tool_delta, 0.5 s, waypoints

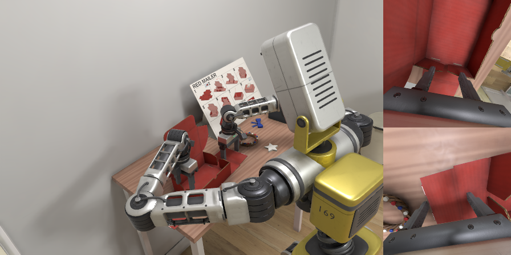R 72 829 1064, -2 100 -2, -64 -3 -76, 91. L -120 766 831, -1 100 0, 78 1 -63, 57. Base. Camera 843, -7 53 85, 99 12 0

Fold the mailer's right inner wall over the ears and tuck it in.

R498515475499501501500 L500499515497500501501 B500500500
